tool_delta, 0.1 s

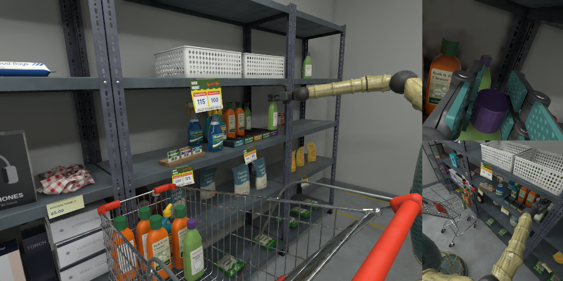R 417 65 1659, -60 10 79, 80 0 60, 28. Base. Camera 709, -1 21 98, 100 4 0

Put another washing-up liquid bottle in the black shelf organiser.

R507495542500500500472 B500500500
